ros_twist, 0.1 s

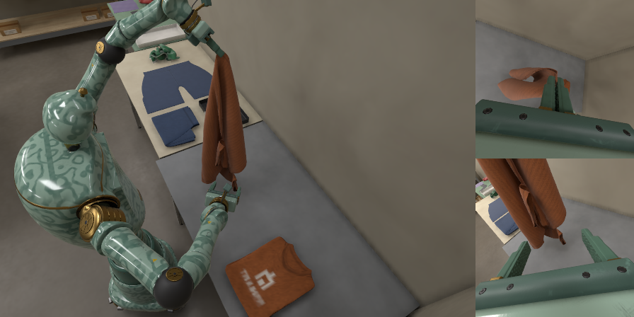R 458 -196 1239, 57 69 -44, 77 -64 -2, 88. L 557 66 1651, 58 -33 -74, -5 -93 38, 3. Base. Camera 177 -745 2193, 32 54 -78, 89 -46 4

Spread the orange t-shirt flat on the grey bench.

right_twist: {linear: {x: 0.000, y: 0.000, z: 0.000}, angular: {x: 0.00, y: 0.00, z: 0.00}}
right_gripper: {position: 0.088}
left_twist: {linear: {x: 0.004, y: -0.001, z: 0.001}, angular: {x: 0.00, y: 0.00, z: 0.00}}
left_gripper: {position: 0.001}
cmd_vel: {linear: {x: 0.000, y: 0.000}, angular: {z: 0.00}}
